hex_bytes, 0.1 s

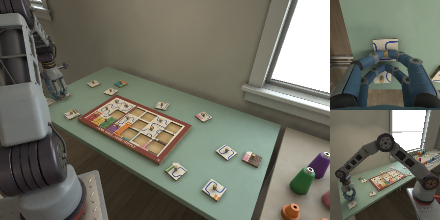R -547 574 922, 0 100 -1, 85 0 -52, 6, tips 18 -9 146, 18 13 146, -18 5 145, -18 -6 145. Base. Camera 604, 1 59 81, 100 -1 0

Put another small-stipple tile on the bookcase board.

80582378A800800800FFF800800800800800800800800800800800800800800800
